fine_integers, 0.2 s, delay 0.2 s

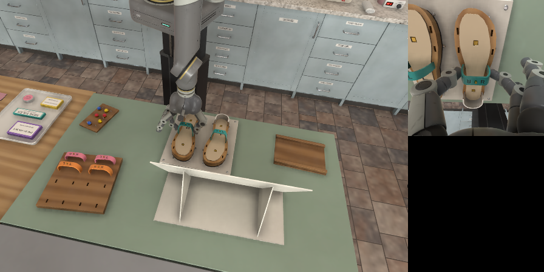R 309 271 78, 0 0 -100, 33 -94 0, 54, tips 0 -41 175, 30 98 175, 0 37 178, -30 98 175. Base. Camera 919 664 847, -59 -30 -75, -51 86 6
30885,27140,7797,30923,5304,-84,5406,0,-4051,17539,3034,9766,17484,0,3685,17757,-3034,9816,17490,0,0,0

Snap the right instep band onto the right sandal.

30909,27167,7159,30925,5302,-87,3949,0,-1095,16657,3034,9514,17584,0,-716,16063,-3034,9565,17526,2,3,5
